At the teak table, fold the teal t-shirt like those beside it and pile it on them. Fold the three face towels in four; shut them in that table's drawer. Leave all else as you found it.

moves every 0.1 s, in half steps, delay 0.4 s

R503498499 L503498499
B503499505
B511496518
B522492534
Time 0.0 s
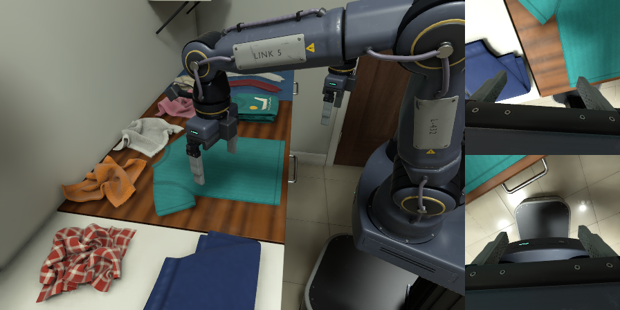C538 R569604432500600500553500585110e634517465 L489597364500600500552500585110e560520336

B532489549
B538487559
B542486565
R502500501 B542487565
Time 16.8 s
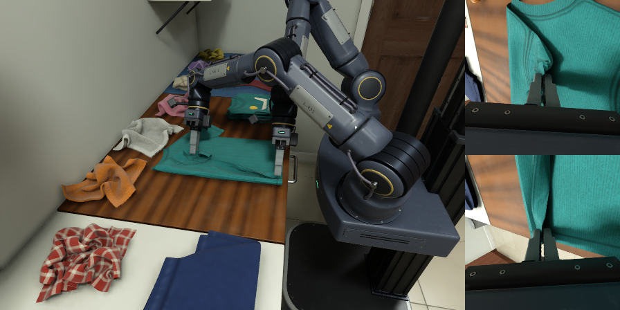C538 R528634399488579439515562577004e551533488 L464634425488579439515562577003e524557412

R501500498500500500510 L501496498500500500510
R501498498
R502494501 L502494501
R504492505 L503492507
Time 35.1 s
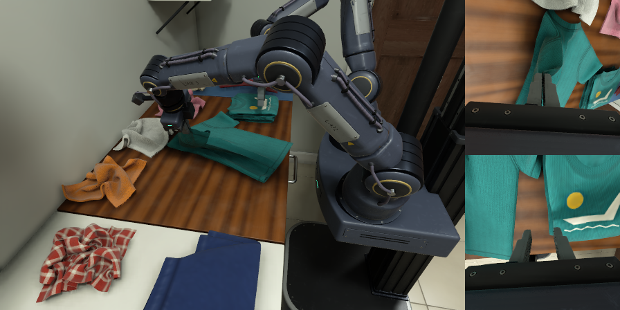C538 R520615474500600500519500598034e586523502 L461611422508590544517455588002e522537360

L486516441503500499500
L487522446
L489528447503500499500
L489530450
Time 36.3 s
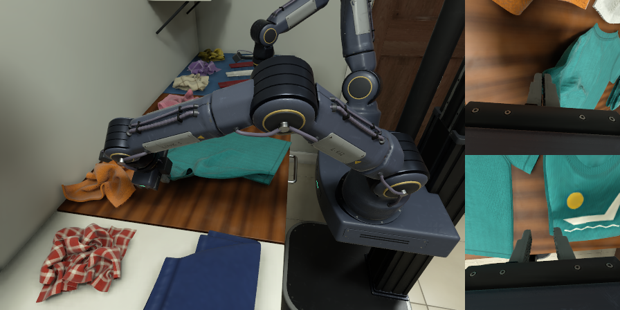C538 R520615474500600500519500598034e586523502 L452627386509587549516450585002e518546343

L500512460
L501508462
L500506467
L500502481
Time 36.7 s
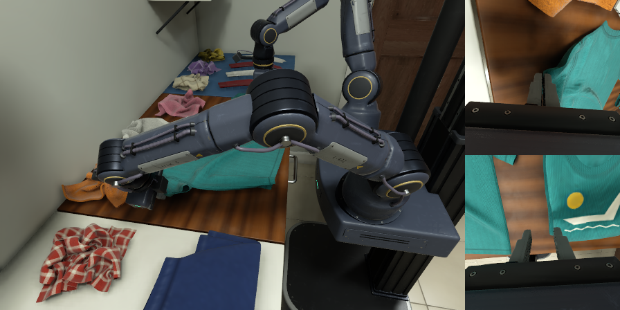C538 R520615474500600500519500598034e586523502 L450631376509587549516450585002e517549339

L502500494
hold
hold
hold
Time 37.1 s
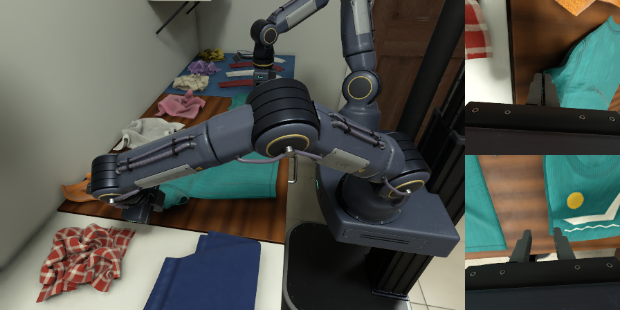C538 R520615474500600500519500598034e586523502 L450633368509587549516450585002e517551335

hold
hold
L503498502
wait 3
R501496479
R501494458
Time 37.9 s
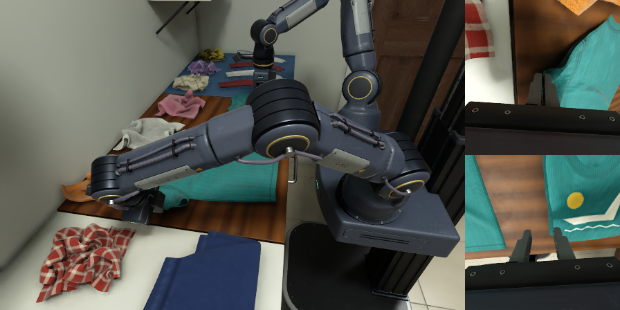C538 R520615474500600500519500598034e586523502 L450633368509587549516450585002e517551335

R502492444503500499500
R502492442503500499503
R501492436503500499500e460508496
R501492432
R501494429503500499500
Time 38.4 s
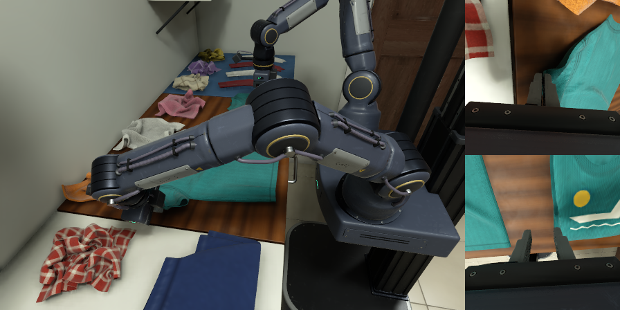C538 R520614469500600500518500598034e584523502 L450633368509587549516450585002e517551335

R501494425503500499504
R502494420
R503494418503500499500
R502496420
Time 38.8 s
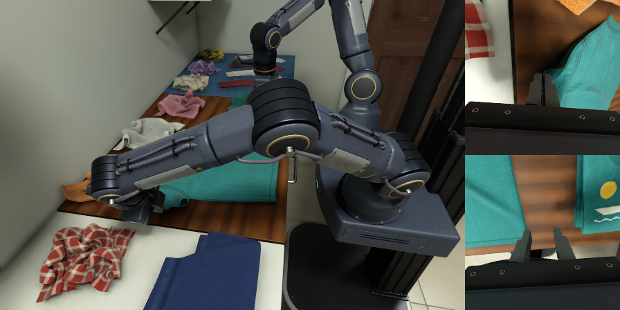C538 R520613455500600503519497598034e577524500 L450633368509587549516450585002e517551335

R502496420503500499500e446514458
R502498420e448516452
R502498416503500499503e449516443
R504500417504500500500
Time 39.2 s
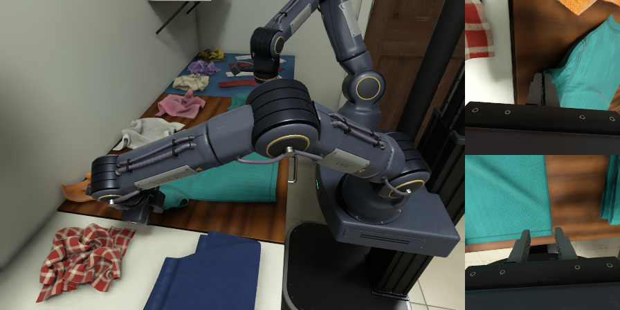C538 R520612438501600505519495598038e565526493 L450633368509587549516450585002e517551335

R502502416504500500500
R502502416506500499500
R503502418506500499500 L502498501
R502504423506500499500
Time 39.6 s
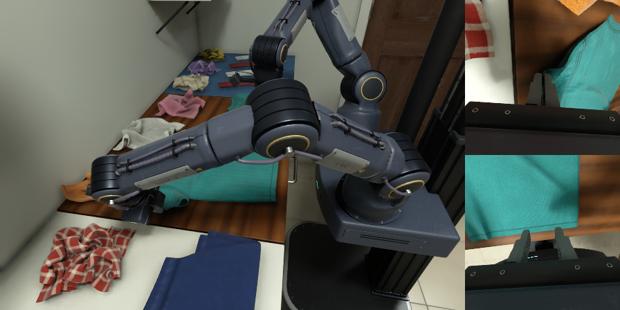C538 R520611420502600508519492598038e554529481 L450633368509587549516450585002e517551335

R502506427504500500500e474528429
R501506432504500500500
R502506437504500500500
R501512443504498500500
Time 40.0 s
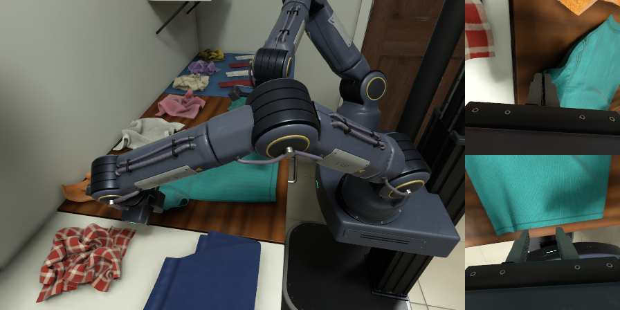C538 R520612401502599512519487597041e546533464 L450633368509587549516450585002e517551335

R499518450506498499500
R499524457
R499528464503500499500
R500518481
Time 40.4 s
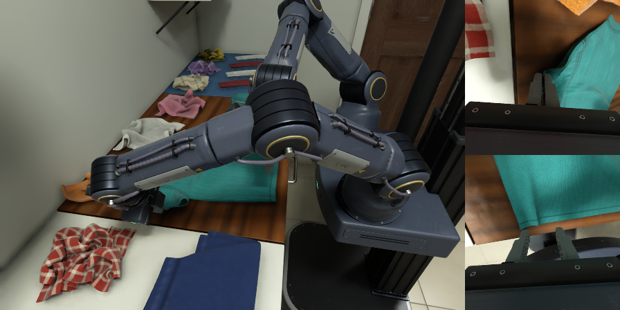C538 R520613385503599517519483597041e542538448 L450633368509587549516450585002e517551335

R502506494
hold
hold
hold
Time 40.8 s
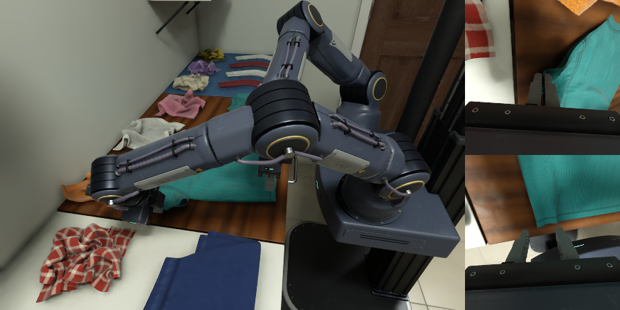C538 R520619375504598520518479596041e540545436 L450633368509587549516450585002e517551335

hold
R502498504
hold
R502498504
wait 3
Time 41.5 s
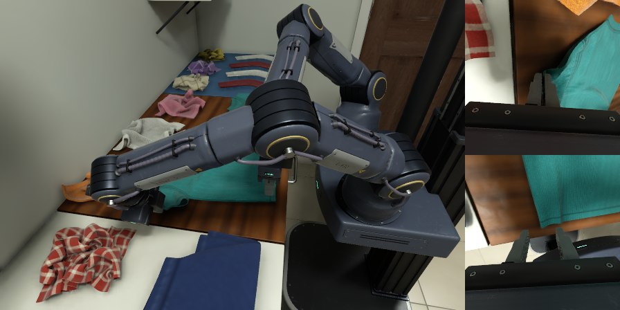C538 R519620374504598520518479596041e540545435 L450633368509587549516450585002e517551335

R505514510493500503495
R508530522486500503489
R507538526479500503500e485494557
R509542523478500505494e485496560
R509544520481502504500
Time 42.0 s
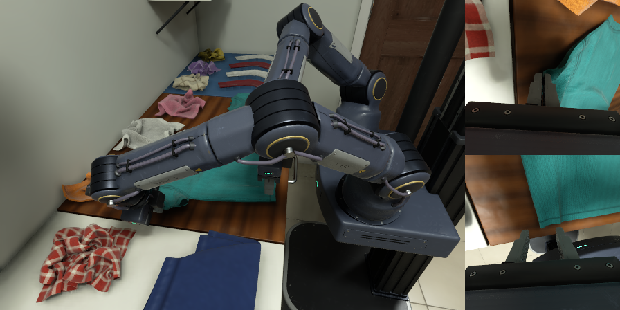C538 R519620374504598520518479596041e540545436 L450633368509587549516450585002e517551335

R506542513484500502500
R503536509
R501526506
R502516501
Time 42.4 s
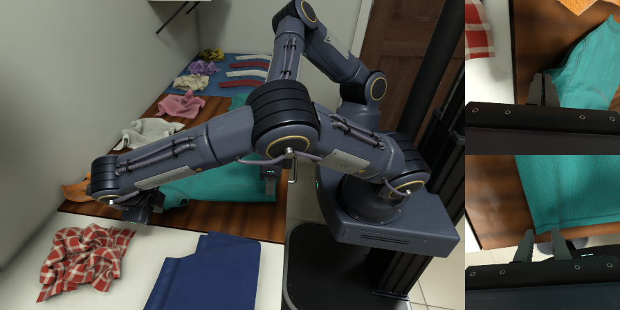C538 R521628379501600507518493598027e538543447 L450633368509587549516450585002e517551335

R502508501
R502504501
R502504501500500500493
hold
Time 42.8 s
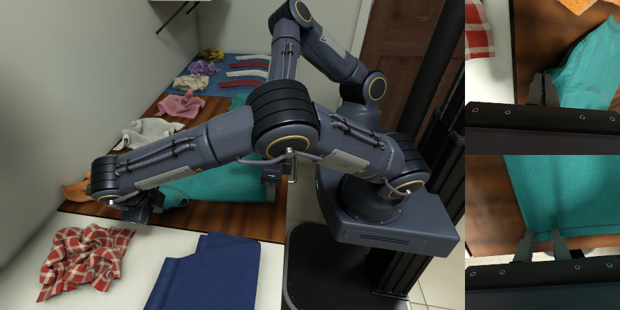C538 R521636381500600500518500598027e536544450 L450633368509587549516450585002e517551335

hold
hold
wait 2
R502504501499500502493
R502504504
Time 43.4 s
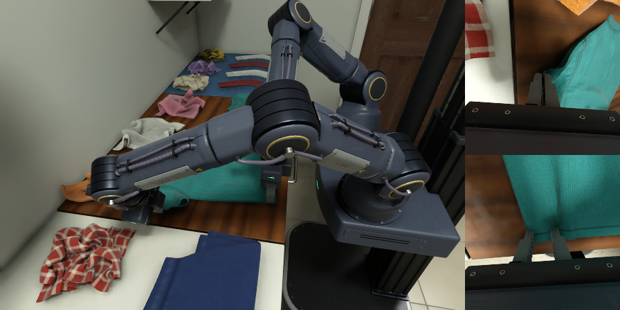C538 R521637381500600501518499598027e536545450 L450633368509587549516450585002e517551335

R503504507500500500495
R503504509
R503504509500500500495
R505504510
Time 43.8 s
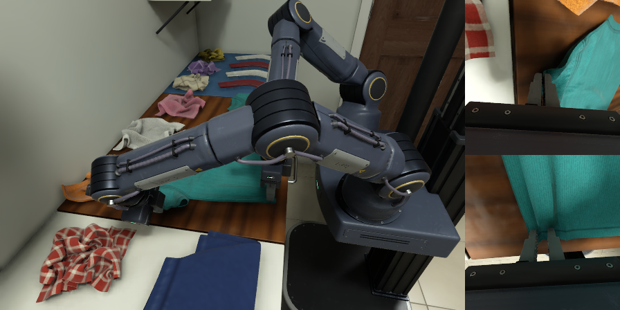C538 R521637381500600500518500598014e536545450 L450633368509587549516450585002e517551335

R505504510
R505504510
R503504509
hold
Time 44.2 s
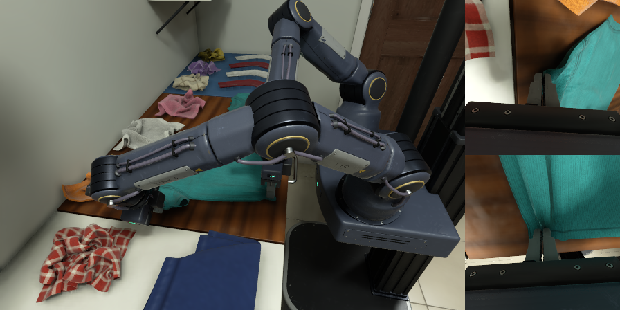C538 R521637382500600500518500598002e536544451 L450633368509587549516450585002e517551335

hold
R502504504500500500500
hold
L502496501
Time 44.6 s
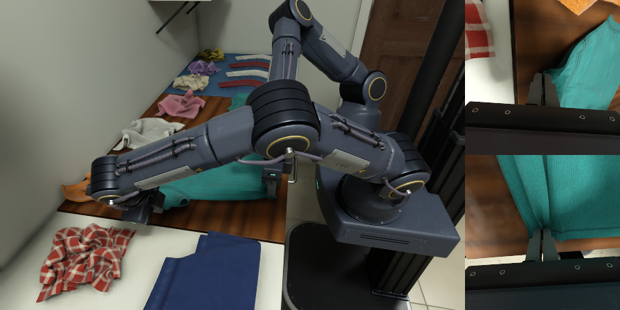C538 R522637383500600500518500598002e536543452 L450633368509587549516450585002e517551335

R503496502 L502484501497500501500
R503490502 L503470502494500501500
R503484499 L504460505493500503500
R503480499 L505456508492500502500
R502480501 L506452513486500503500
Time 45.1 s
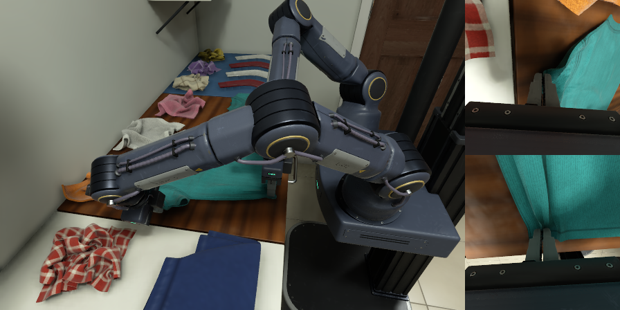C538 R522637383500600500518500598002e536543452 L450633368509587549516450585002e517551335

R501484503 L506450520481500504500
R502486504 L511448535478500505500
R504488505 L512450548476500504500
R505490508494500501500 L514454556473500504500
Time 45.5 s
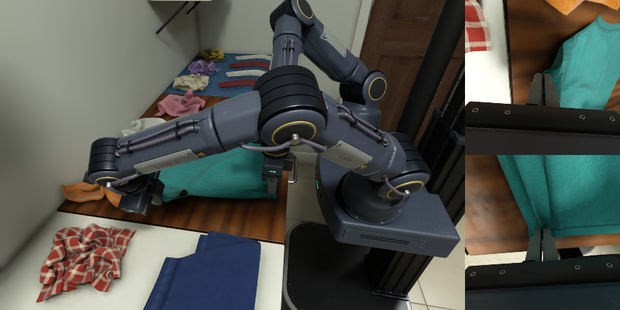C538 R522634383500600500518500598002e537542453 L451626369508589545516455588002e519546337

R502490511492500502500 L515460562470500507500
R504490512489500502500e502496534 L515466565467500507500
R506492513487500501500 L517474566468500506500
R503496514486500503500 L516486567468500506500
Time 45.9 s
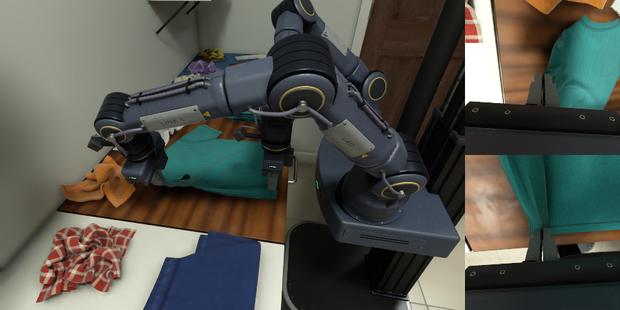C538 R522631384500600500518500598002e538541454 L452615376505595530518470594002e524538345

R503498514486500503500 L515496565468500506500
R504498512486500503500 L515502562470500507500
R504500512484500502500 L514504559472500506500
R505500510486500503500 L512508551478500505500
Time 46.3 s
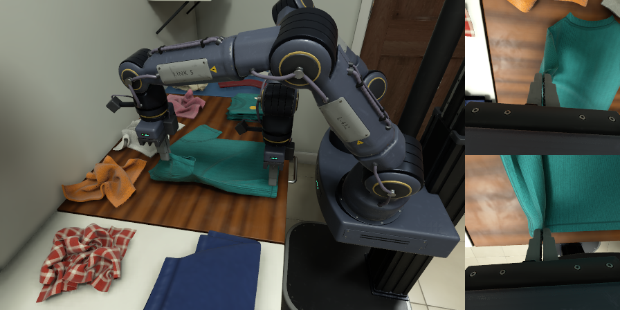C538 R523629386499600492518508598002e539539461 L455608390501600506518493598002e527533359

R503502509489500502500 L510510544481500504500
R504500505 L507508526
R503500502 L503502507497500501500
hold
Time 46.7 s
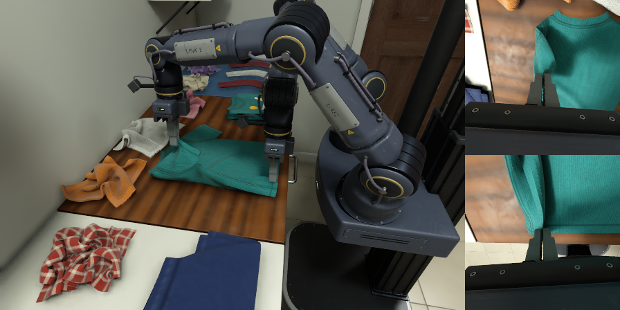C538 R523629389497598481518519596002e541538469 L458608403497599483518517597002e526534375

hold
hold
hold
hold
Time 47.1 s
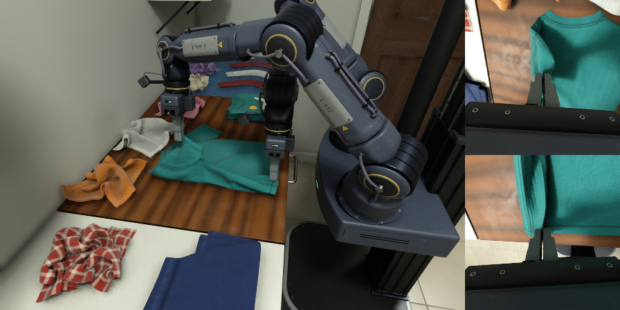C538 R523629390496597476518524595002e542537472 L459610409495597475517526595002e526536382

R500500500
hold
R501500498
hold
hold
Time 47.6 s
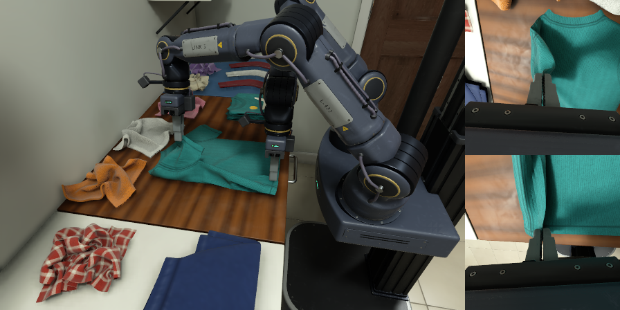C538 R523629390496597477518524595002e542537472 L459610409495597475518526595002e526536382

hold
hold
R504496512493500503500 L505508515492500502500
R506494523486500503500 L508520529483500504500
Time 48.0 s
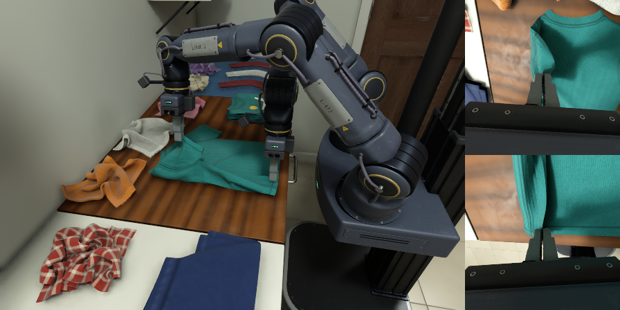C538 R523630390496597477518524595002e542537472 L459610409495597475518526595002e526536382

R507494530482500503500 L509526537479500503500
R507496530479500503500 L508530536478500505500
R509498530478500505500 L509536534478500505500
R510502533478500505500 L511540535478500505500
R508508531478500505500 L509542534477502506500
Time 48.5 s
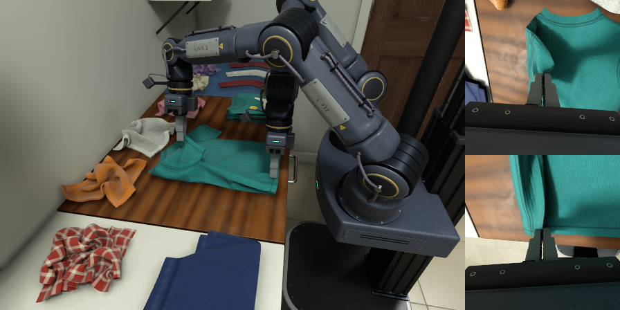C538 R524629393494595470518531594002e544536476 L460613413494594467517533593002e525538387

R508514529478500505500 L508544531478502505500
R508514524481500504500 L506540523481500504500
R507514519484500502500 L505538518483500504500
R506514513487500501500 L504534512486500503500
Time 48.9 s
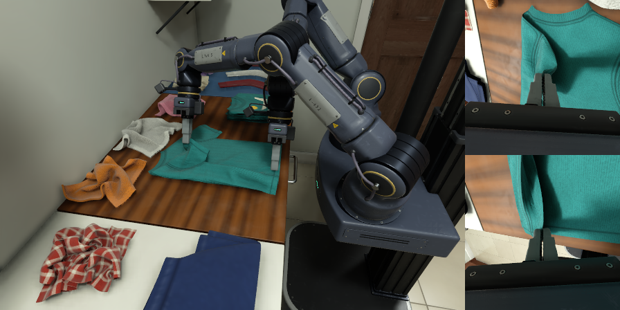C538 R525629400491589454516546587002e549536489 L461621421491587452516549586002e524546400

R505514508489500502500 L503528507489500502500
R504508505 L502516504
hold
hold
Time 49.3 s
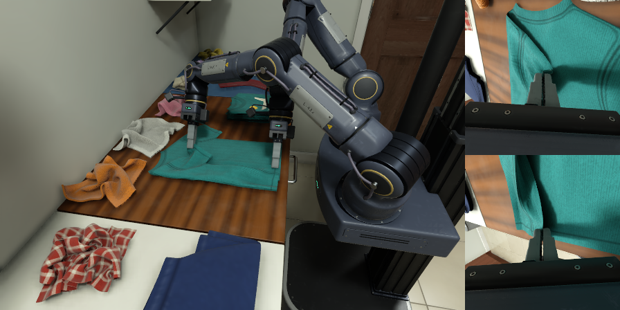C538 R527633405489581443515558580002e551539499 L462630427488579440515561578002e524557411

hold
hold
hold
L502500497
R500500496 L500500496
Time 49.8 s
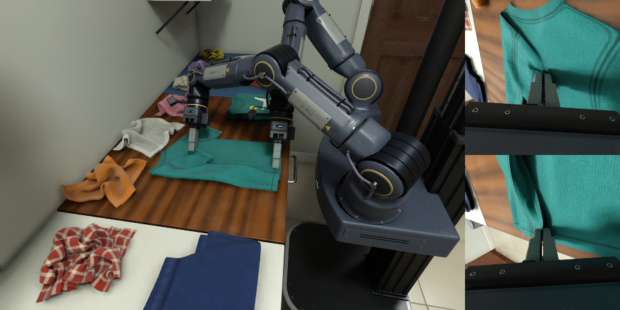C538 R527634407488579440515561578002e551541502 L462633428487577437514564575002e524561415

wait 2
R503498499
hold
R501500498500500500510 L503498499500500500510
R501500498
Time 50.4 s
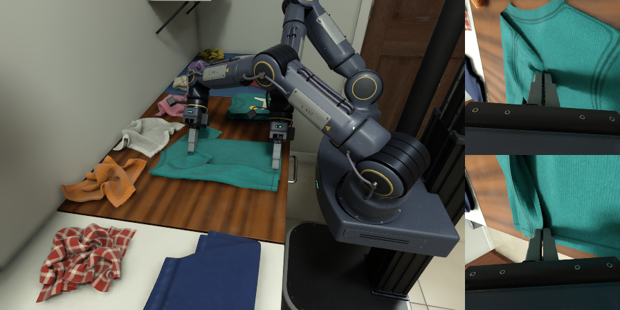C538 R527634406488579440515561578002e551541501 L462633427488577437514564575002e524561414

hold
hold
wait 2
R501498498500500500508 L501498498500500500507
R501496498 L501496498
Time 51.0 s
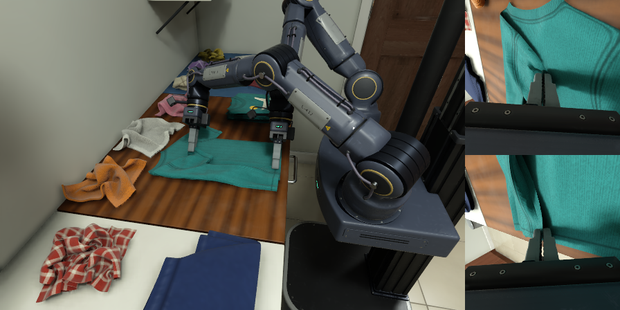C538 R527634406489579440515561578009e551541501 L462633427488577437514564575002e524561414

R502496501 L503494499
R502494504e501508513 L503492502
R505492508 L503490509
R506492513 L503490514
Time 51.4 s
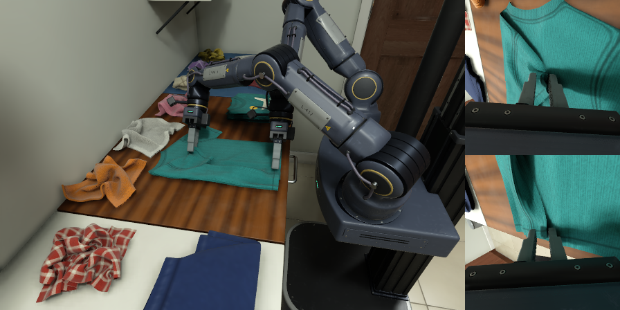C538 R527634406489579440515562577020e551541502 L462633427488577437514564575019e524561414

R505488518 L505490518
R504486519 L507486519
R505488515 L506486513
hold
